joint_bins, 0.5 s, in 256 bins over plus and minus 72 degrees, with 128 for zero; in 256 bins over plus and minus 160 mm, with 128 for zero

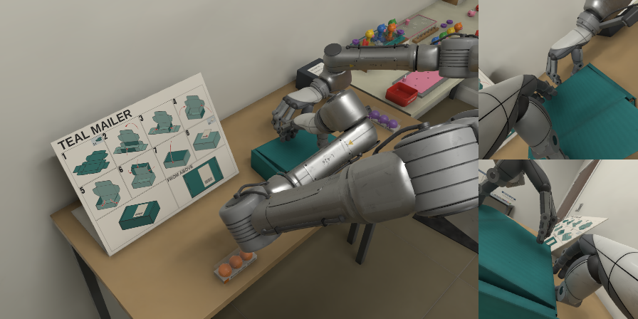R joints 55 28 -59 56 136 -53 -84, 673 -10 54, -6 53 -85, 9 85 52, 20, tips 16 32 134, 24 69 136, 7 69 135, -11 70 132. L joints 39 27 -68 117 9 -97 83, 541 27 98, 0 1 -100, -100 -4 0, 104, tips 8 17 129, 25 -120 131, 7 -119 132, -12 -120 128. Torso joints 804. Base. Camera -121 698 916, 61 -41 -68, -56 -83 0

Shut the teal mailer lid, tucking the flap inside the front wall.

128 129 128 129 128 129 128 50 128 128 128 128 128 128 128 128 128 128 128 128 123 128 119 122 107 137 133 255 128 128 128 128 128 128 128 128 128 128 128 128 128 128 128 128
